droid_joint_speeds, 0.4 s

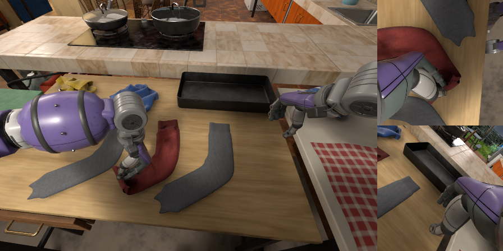R joints 120 76 -102 124 -121 55 -132, 479 -259 952, 0 0 -100, 98 19 0, 50, tips 15 15 124, 21 79 125, 4 80 125, -13 80 122. L joints 95 43 -89 110 72 -95 9, 374 189 847, -39 65 -66, -33 56 76, 1, tips 15 -37 124, 21 -54 125, 4 -54 125, -12 -48 121. Torso joints 426. Base. Head 0 49. Camera 166 0 1305, 66 0 -75, 0 -100 0

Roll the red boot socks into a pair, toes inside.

[0.00, 0.00, 0.00, 0.00, 0.00, 0.00, 0.00, 0.48, 0.000, 0.000, 0.000, 0.000, 0.000, 0.000, 0.000, 0.000, 0.000, 0.000, 0.000, 0.000, -0.01, 0.04, 0.00, 0.04, -0.02, 0.02, 0.02, 1.00, 0.000, 0.000, 0.000, 0.000, 0.000, 0.000, 0.000, 0.000, 0.000, 0.000, 0.000, 0.000, 0.000, 0.000, 0.000, 0.000, 0.00, 0.00]
